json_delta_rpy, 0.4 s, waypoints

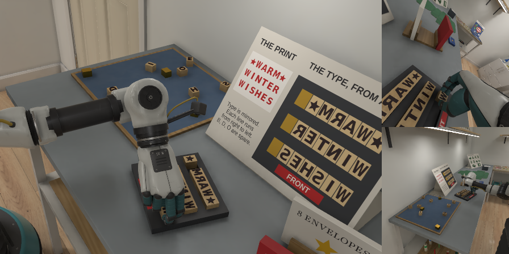R 380 -679 34, -1 0 -100, -33 -94 0, 17, tips 15 30 124, 23 62 125, 6 61 125, -10 43 56, -22 42 51. Base. Camera 47 -1083 635, 55 58 -60, 76 -65 6

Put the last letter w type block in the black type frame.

{"arm": {"position": {"x": -0.3, "y": -1.0, "z": -0.1}, "rotation": {"roll": 0.1, "pitch": 0.1, "yaw": 0.0}, "grip": 0.25, "thumb": {"thumb_x": -0.1, "thumb_y": -4.6, "thumb_z": 0.1}, "index": {"index_x": 0.3, "index_y": 4.2, "index_z": -0.1}, "middle": {"middle_x": 0.1, "middle_y": 4.2, "middle_z": 0.0}, "ring": {"ring_x": -0.2, "ring_y": -0.2, "ring_z": -0.1}, "little": {"little_x": 0.7, "little_y": -0.8, "little_z": 0.7}}}
